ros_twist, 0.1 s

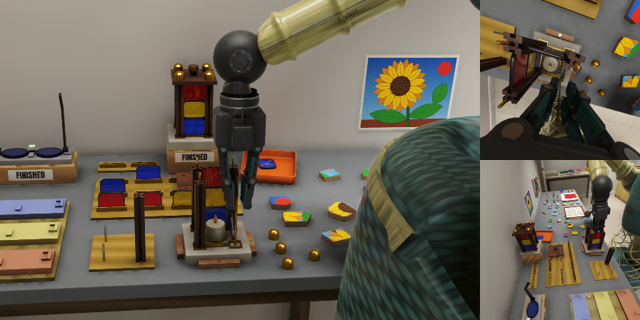R 523 195 919, -11 0 -99, -4 -100 0, 16. Base. Camera -481 383 1426, 90 -17 -40, -17 -98 3

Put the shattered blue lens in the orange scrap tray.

twist: {linear: {x: -0.005, y: 0.003, z: -0.027}, angular: {x: 0.00, y: 0.00, z: 0.00}}
gripper: {position: 0.016}
cmd_vel: {linear: {x: 0.000, y: 0.000}, angular: {z: 0.00}}
